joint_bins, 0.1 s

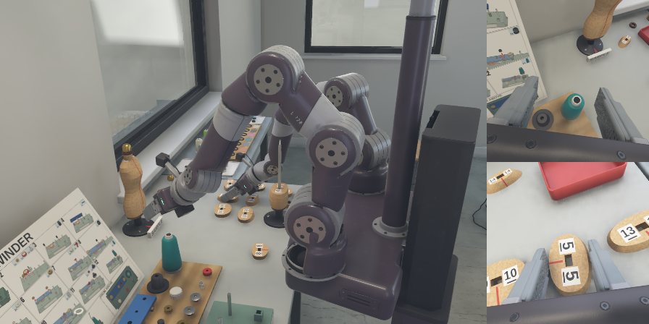R joints 20 28 66 68 -42 -36 -164, 558 -274 21, 76 14 -64, 18 -98 -1, 51. L joints 10 -11 42 121 134 27 23, 461 182 225, 74 -21 -64, -29 -96 -3, 73. Torso joints 695. Base. Camera -178 877 756, 46 -79 -41, -87 -49 -3

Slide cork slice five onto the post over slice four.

128 123 128 132 126 129 130 113 128 128 128 128 128 128 128 199 128 128 128 128
